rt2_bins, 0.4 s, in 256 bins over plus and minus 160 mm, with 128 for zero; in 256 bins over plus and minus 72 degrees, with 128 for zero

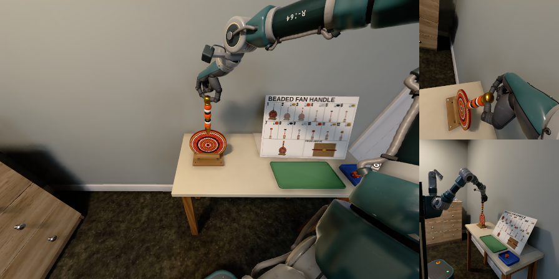R 560 -236 315, -2 0 -100, 93 36 -2, 11, tips 17 29 106, 18 64 108, 7 45 62, -10 43 56, -22 42 51. Base. Head -25 42. Camera 127 -39 556, 67 -31 -67, -42 -91 0

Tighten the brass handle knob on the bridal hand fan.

0 130 129 128 129 128 200 211 127 123 129 128 132 129 128 128 128 128 127 128 128 128 128 128 128 128 128 128
